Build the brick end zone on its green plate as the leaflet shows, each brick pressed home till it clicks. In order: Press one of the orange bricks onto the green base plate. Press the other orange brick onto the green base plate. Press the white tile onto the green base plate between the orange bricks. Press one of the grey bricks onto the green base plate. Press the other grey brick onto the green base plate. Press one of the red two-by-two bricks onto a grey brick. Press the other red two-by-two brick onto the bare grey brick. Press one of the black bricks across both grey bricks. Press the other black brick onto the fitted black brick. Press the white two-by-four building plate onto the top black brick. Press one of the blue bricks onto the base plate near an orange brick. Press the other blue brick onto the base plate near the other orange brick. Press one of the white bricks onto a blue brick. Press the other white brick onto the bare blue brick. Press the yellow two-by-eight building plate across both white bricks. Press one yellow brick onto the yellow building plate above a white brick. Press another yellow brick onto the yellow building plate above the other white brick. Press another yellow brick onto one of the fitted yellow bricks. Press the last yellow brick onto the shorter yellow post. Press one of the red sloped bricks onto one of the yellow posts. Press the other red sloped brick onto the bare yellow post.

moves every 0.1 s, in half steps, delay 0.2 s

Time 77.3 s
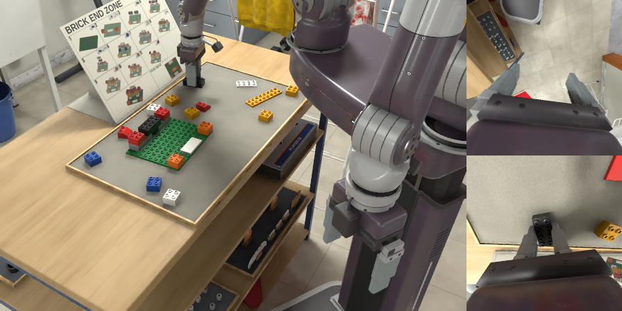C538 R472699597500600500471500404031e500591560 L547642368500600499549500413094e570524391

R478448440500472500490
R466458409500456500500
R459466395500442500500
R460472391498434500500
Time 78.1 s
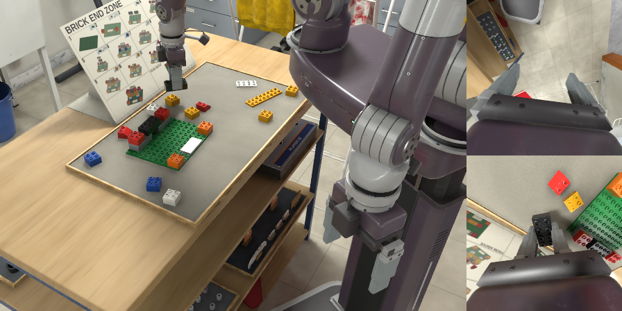C538 R460684564500600501536501407030e490570543 L547642368500600499549500413094e569524391

R460492391498430500500
R459498393498436500500
R466506409498452500500
R475512430498468502500
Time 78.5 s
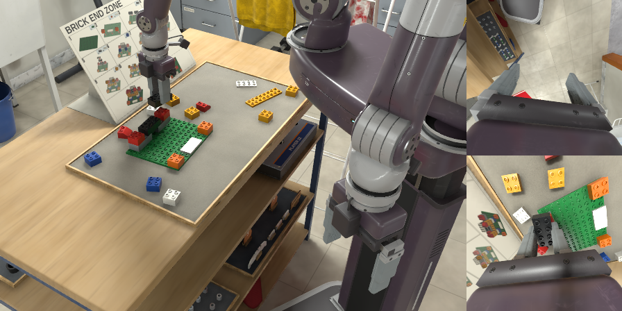C538 R450682538500600501582500443030e481565525 L547643368500600499549500413094e570524391

R485518459498482502500
R495520482498492500500
R498514494
hold
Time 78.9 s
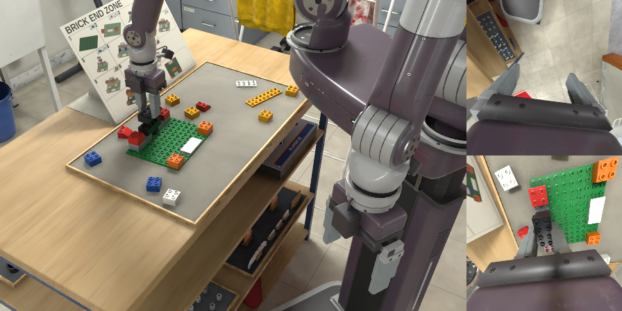C538 R447685528500600500590500457030e478567519 L547643368500600499549500413094e570524391

hold
R502500498
hold
R502504500
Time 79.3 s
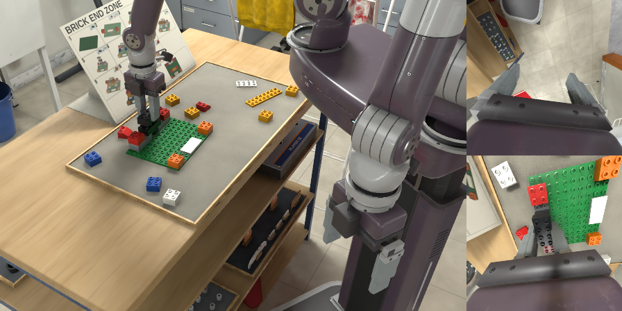C538 R446686528500600500590500457030e478569519 L547643368500600499549500413094e570524391

R502508498
R500510496
R498510496
R500512498
